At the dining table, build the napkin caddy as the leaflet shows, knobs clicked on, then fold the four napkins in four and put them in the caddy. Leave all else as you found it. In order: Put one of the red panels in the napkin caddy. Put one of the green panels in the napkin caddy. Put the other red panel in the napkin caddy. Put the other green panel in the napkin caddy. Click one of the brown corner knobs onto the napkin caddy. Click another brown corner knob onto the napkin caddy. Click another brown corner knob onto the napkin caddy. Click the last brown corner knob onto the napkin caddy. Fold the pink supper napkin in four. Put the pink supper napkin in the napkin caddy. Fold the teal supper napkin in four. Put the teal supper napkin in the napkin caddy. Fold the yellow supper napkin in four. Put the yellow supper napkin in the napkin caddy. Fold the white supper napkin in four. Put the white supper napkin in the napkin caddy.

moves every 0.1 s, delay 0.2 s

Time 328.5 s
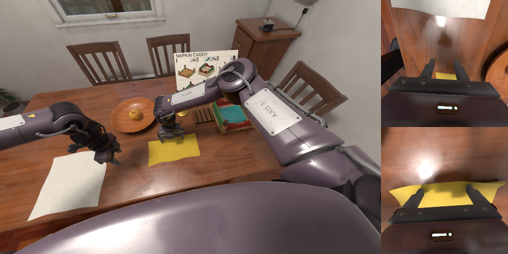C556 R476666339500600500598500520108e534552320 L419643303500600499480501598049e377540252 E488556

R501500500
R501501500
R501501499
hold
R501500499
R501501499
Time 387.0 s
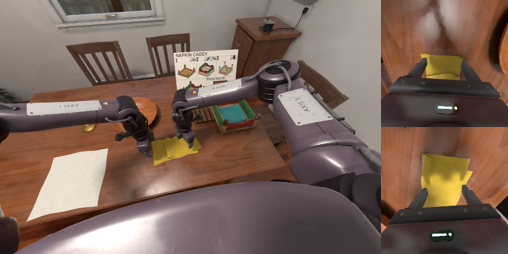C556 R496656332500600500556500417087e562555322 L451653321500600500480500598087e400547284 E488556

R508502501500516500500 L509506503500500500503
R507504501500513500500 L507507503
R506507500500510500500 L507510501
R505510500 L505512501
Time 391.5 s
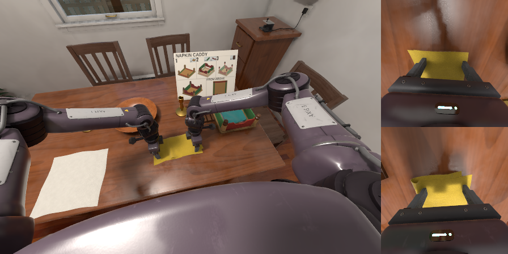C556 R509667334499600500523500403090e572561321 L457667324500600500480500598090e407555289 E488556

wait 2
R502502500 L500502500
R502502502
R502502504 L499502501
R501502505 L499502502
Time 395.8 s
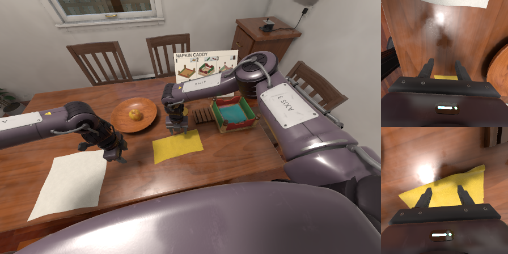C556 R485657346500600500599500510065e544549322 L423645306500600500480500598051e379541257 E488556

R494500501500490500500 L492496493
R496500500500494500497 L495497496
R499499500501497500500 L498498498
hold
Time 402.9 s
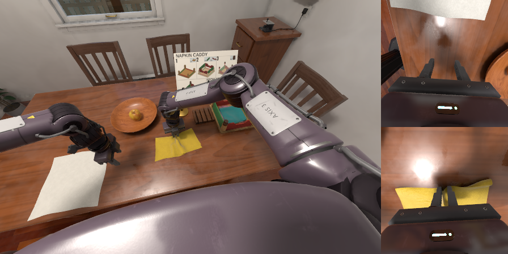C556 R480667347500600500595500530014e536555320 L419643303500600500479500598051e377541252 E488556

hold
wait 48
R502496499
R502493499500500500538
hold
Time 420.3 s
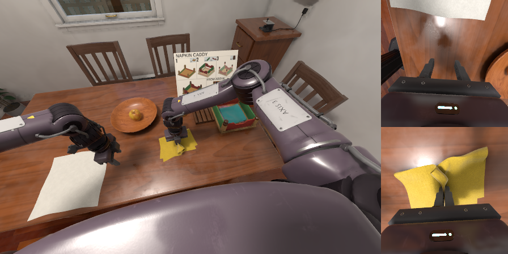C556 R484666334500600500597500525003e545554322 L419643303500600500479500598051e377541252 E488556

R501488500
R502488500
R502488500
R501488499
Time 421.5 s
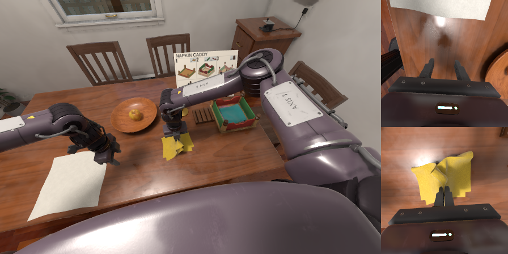C556 R484655334500600500597500525003e548548322 L419643303500600500479500598051e377541252 E488556

R501494499500501500500
R502489500e498492499
R502485500500501500500
R501483499
R501483499500501500500
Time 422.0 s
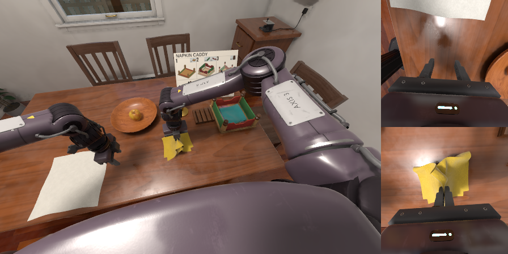C556 R484652334500600500597500524003e548545322 L419643303500600500479500598051e377541252 E488556

R501482499
R501482499500501500500
R501482499
R501482499500501500500
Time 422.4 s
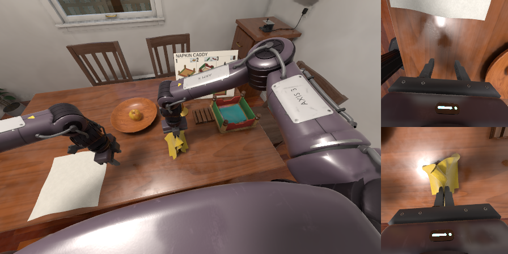C556 R484644334500600500597500523003e550541322 L419643303500600500479500598051e377541252 E488556

R501482499500502500500
R501483499
R501483500
R501485499500501500500
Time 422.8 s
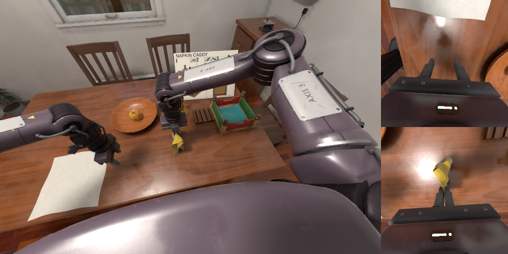C556 R484637334500600500598500521003e551537322 L419643303500600500479500598051e377541252 E488556

R501488499
R502492499
hold
hold
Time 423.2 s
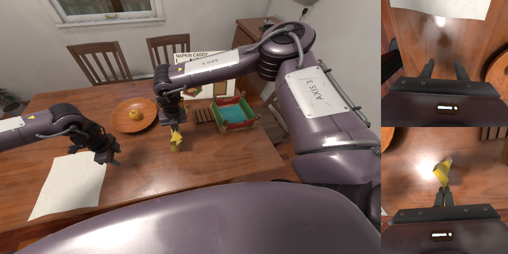C556 R484631334500600500598500520003e552534321 L419643303500600500479500598051e377541252 E488556

hold
hold
hold
hold
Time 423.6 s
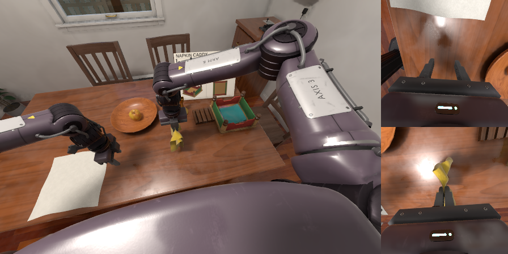C556 R484631334500600500598500520003e552534321 L419643303500600500479500598051e377541252 E488556

hold
hold
hold
R503499502500500501500 Le501504501
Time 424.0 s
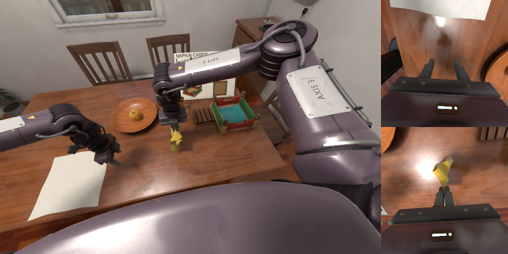C556 R484631334500600500598500520003e552534321 L419643303500600500479500598051e377541252 E488556

R506499505500500502500
R511498509499500505500
R515498514499500507500
R518500516499500508500
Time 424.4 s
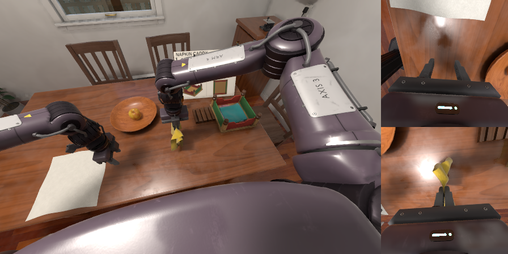C556 R487629336496600499598504520003e558534321 L419641303500600500479500598051e377540251 E488556

R518499518498500509500
R518498518498500509500
R518499518499500509500
R518499517499500509500
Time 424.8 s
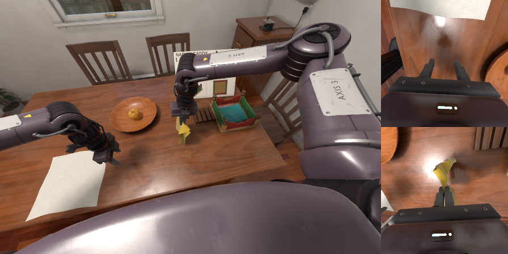C556 R494628344483599497597517520003e571536320 L418642303500600500479500598051e377540251 E488556

R519498517498500509500
R519498518498500509500
R518498518498500509500
R518498517499500509500
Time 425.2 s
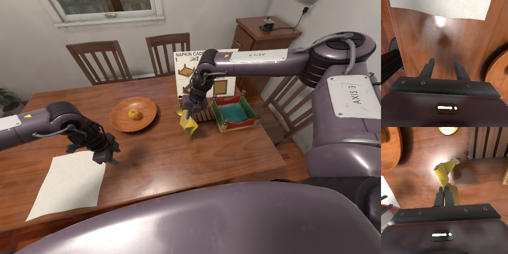C556 R502628352470595494593530519003e583539317 L418642303500600500479500598051e376540251 E488556

R518498517499500509500
R519499517498500509500
R519499516498500509500
R519499515498500510500e510504496
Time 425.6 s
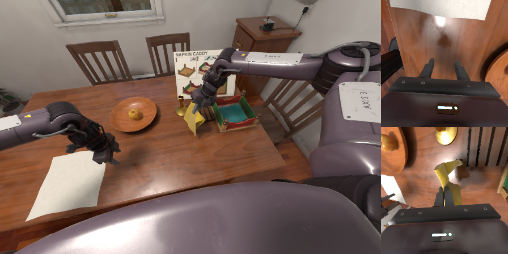C556 R509628361457590492588543518003e590542314 L418642303500600500479500598051e376540251 E488556

R519499515498500510500
R519498515498500510500
R519499515498500511500
R520499515498500511500
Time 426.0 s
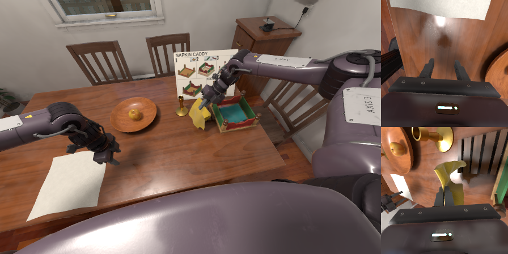C556 R518628368444582489581557517003e595544312 L418642303500600500479500598051e376541251 E488556

R520498515498500510500
R518498514498500509500
R516498513499500509500
R512499509499500507500
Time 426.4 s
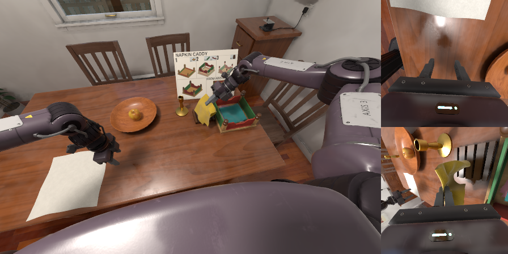C556 R526628375432572486571569515003e595548312 L418642303500600500479500598051e376541251 E488556

R508499505499500504500
hold
hold
hold
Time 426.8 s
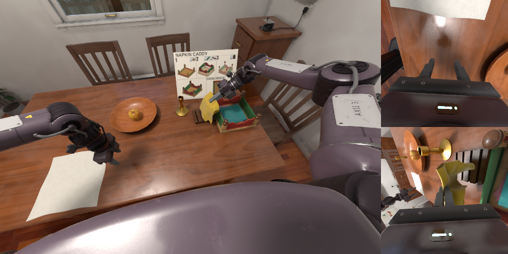C556 R530628378427567485566574514003e594550313 L418642303500600500479500598051e376541251 E488556

R500499499
hold
hold
hold
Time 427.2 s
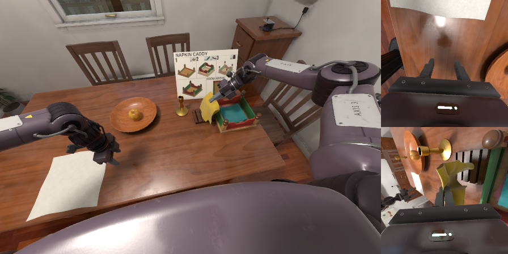C556 R530628378427567485566574514003e594550313 L418642303500600500479500598051e376541251 E488556

hold
hold
hold
hold
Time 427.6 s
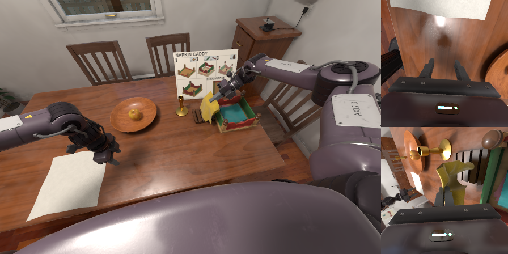C556 R530628378427567485566574514003e594550313 L418642303500600500479500598051e376541251 E488556

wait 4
R502500499
R505501499
R509501500
R513502501
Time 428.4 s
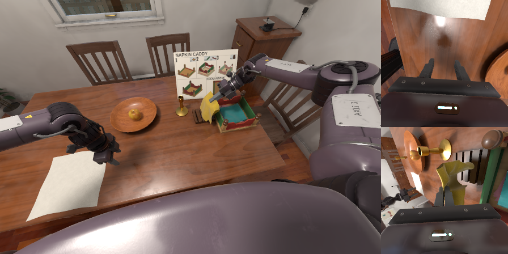C556 R531628378428567485566574514003e594550313 L418642303500600500479500598051e376541251 E488556

R515503502500500499500
R516503502
R516503502500500499500
R516503501
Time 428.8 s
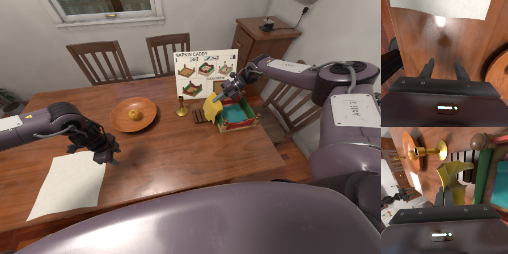C556 R536629379428568485566574514003e593550313 L418642303500600500479500598051e376541251 E488556

R516503501501500499500
R516504502
R516504502500501499500
R514505501
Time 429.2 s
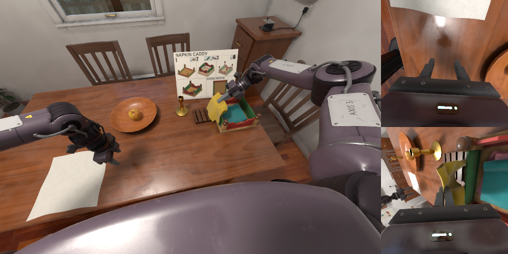C556 R544631381429569486567573514003e592550314 L418642303500600500479500598051e376541251 E488556

R513506501500500498500
R513506501
R512506501501500498500
R512507501501500498500
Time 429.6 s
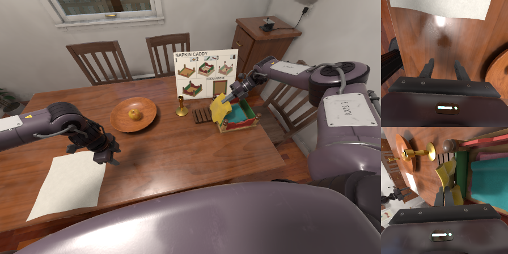C556 R550634382430570486569571514003e591551314 L418642303500600500479500598051e376541251 E488556

R512507501501500498500
R512508501
R511508500500500498500
R511508500
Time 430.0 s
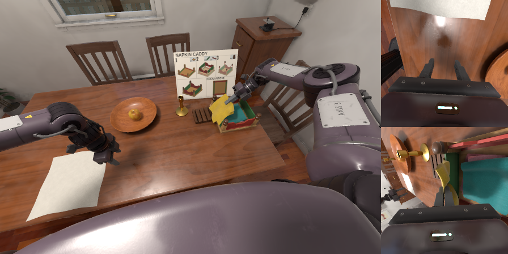C556 R555637383432572487571569515003e589553315 L418642303500600500479500598051e376541251 E488556

R511508501501500498500
R512509501501500497500
R511508501501500497500
R510509500501500497500
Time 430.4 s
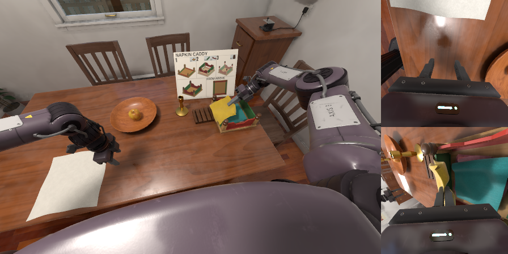C556 R561642384434574487573567515003e587556316 L418642303500600500479500598051e376541251 E488556

R511509500501500497500
R511508501501500497500
R512508500501501497500
R512507500501501496500
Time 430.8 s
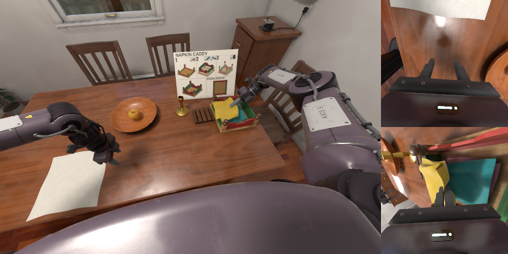C556 R566646385438577487576563516003e585560317 L418642303500600500479500598051e376541251 E488556

R513507500501500496500
R512506501501500496500
R513506501501500496500
R513505501501500496500
